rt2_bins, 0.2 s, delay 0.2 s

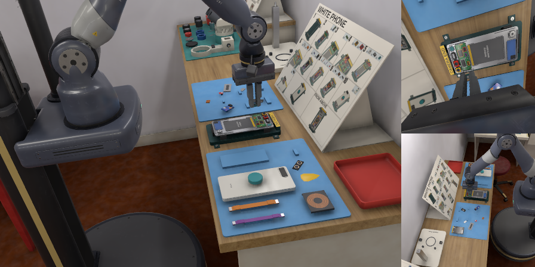R 509 38 71, 1 1 -100, -100 -6 -1, 9. Base. Camera 315 -914 593, 2 85 -53, 99 -10 -12

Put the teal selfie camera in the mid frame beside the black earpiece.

0 133 114 121 127 128 126 240 128 128 128
